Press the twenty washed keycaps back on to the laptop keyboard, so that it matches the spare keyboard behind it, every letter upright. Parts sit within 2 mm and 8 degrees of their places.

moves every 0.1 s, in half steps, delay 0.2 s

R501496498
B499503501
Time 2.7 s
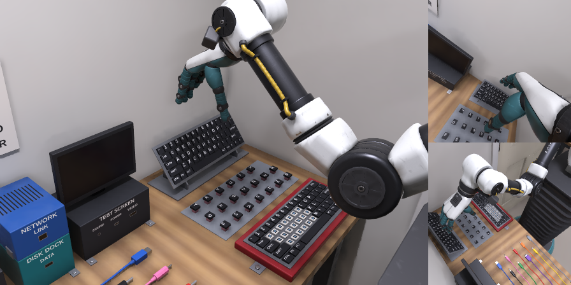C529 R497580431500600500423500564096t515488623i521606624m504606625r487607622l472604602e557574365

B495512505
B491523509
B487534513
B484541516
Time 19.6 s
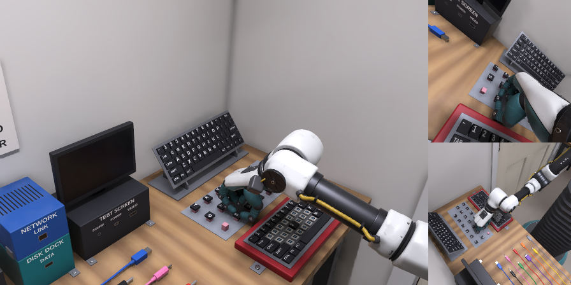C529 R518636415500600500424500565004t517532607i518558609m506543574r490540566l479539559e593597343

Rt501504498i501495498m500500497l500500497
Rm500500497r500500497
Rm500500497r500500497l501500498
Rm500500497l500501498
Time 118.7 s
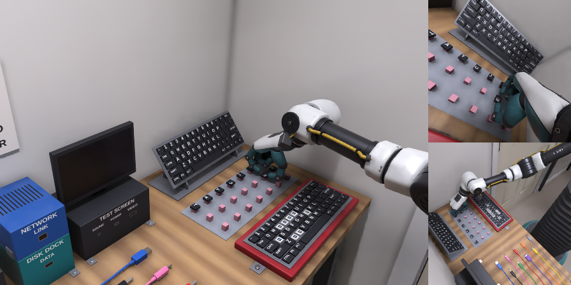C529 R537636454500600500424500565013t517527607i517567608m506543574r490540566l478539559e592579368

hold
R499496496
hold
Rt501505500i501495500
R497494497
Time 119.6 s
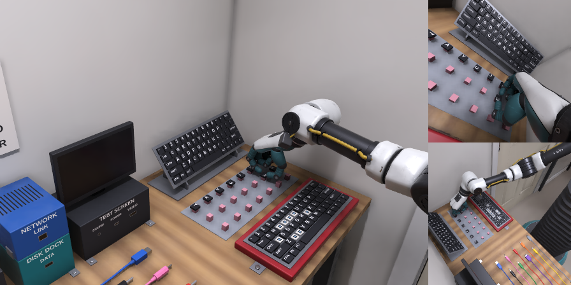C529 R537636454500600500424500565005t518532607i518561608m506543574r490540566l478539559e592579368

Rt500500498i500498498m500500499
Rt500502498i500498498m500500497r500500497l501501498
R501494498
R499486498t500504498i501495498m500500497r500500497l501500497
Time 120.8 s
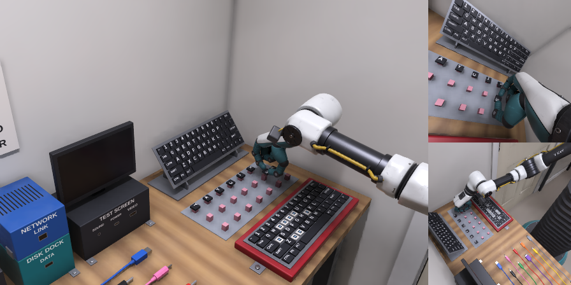C529 R537629448500600500444500583004t518532607i518559609m507544567r490541560l479540554e598584363

R502496446500540500500
R502500446498540501500
R502500446498540501500
R503498448499540498500
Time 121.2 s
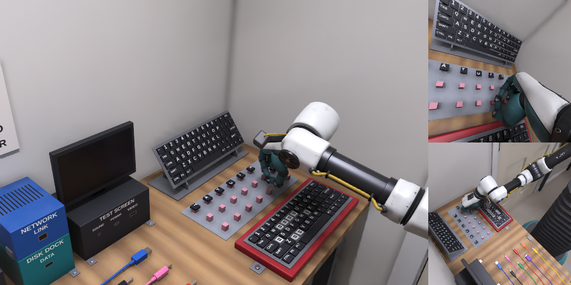C529 R538628437500600500470499595005t518532607i518559609m507544566r490541559l478541553e600590355

R504498447499540498500
R504498447499540498500
R503498449500538500500
R501498450500538500500
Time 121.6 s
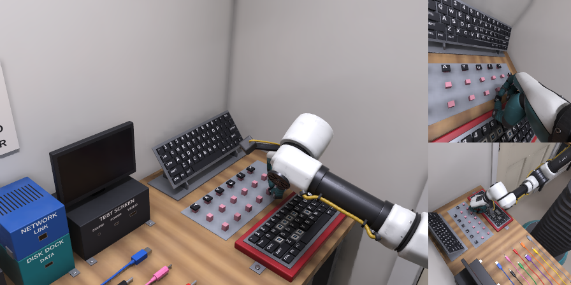C529 R539629426500600500498500600005t518532607i518559609m507544566r490541559l478541553e596595346

R501498448499538498500
R503498448499540498500
R503500448500540500500
R503504448500538500500
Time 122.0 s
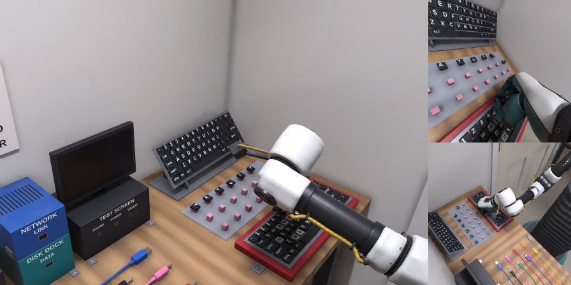C529 R539629416500600500525500597005t518532607i518559609m507544566r490541559l478541553e590599338

R504508451498538499500
R502510460498540499500
R501510473500536500500
R500508484500526500500
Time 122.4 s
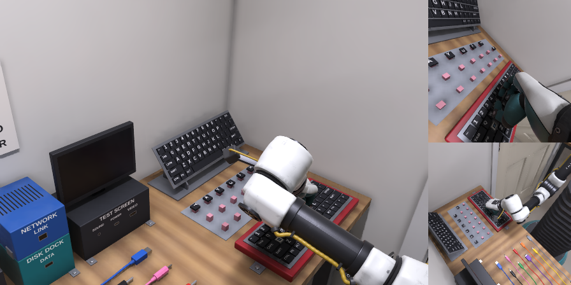C529 R540630407500600500551500586005t518532607i518559609m507544566r490541559l478541553e584601330

R502506491500514500500
R501504496499506498500
R501504496
hold
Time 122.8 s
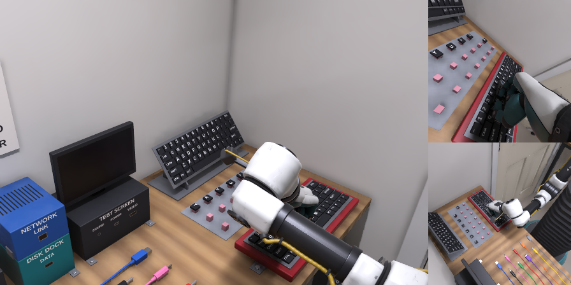C529 R540632404500600500564500577005t518532607i518559609m507544566r490541559l478541553e579601328

R499498498
hold
hold
hold
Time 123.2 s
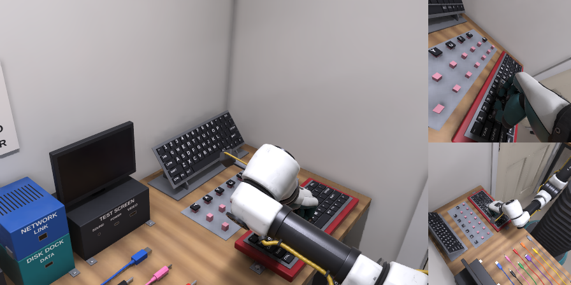C529 R540633404501600500564500577005t518532607i518559609m507544566r490541559l478541553e579601328

hold
R499498498
hold
hold
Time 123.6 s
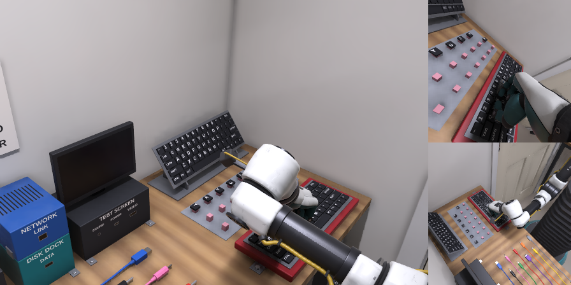C529 R540633404501600500564500577005t518532607i518559609m507544566r490541559l478541553e579601328

hold
Rt500502499i500498499
Rt500499500i500499500
Rt500498500i500502500
Rt500495500i500505500
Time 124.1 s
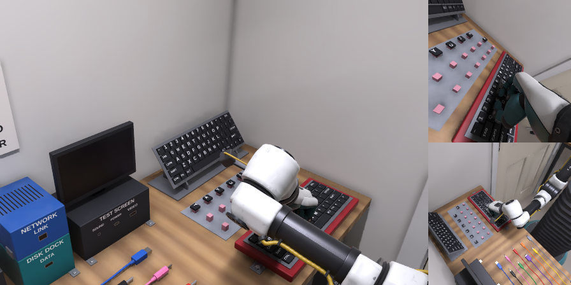C529 R540633404501600500564500577005t518532607i518559609m507544566r490541559l478541553e579601328

Rt500495501i499509500m500500502r500500502l500500501
Rt499497499i499506499m500499505r500500503l501498503
Rm500500505r500500504
Rm500500505r500501503l501499503
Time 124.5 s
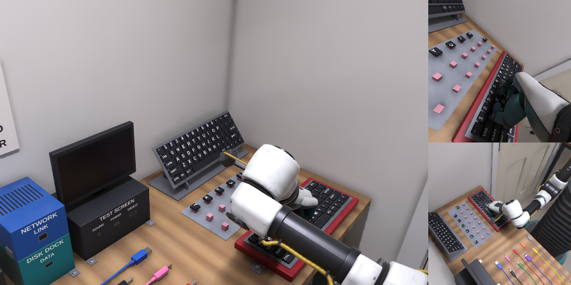C529 R540633404501600500564500577013t518527608i518565609m507544567r490541560l478541554e579601328

R500492500502500499500t500501500r500500502
R500486500503500497500m500500502r500500502l500500502
R506486509507500494500m500500501l500500502
R514490521511500493500r500500502
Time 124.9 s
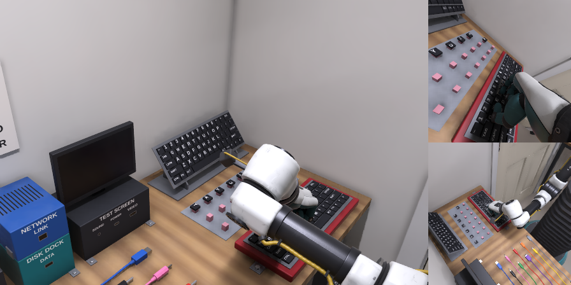C529 R540633404501600501564499577013t517527606i517567608m507544573r490541564l479539557e579601328

R516498523511500493500
R511506511r500499501
R502508501
R499508498
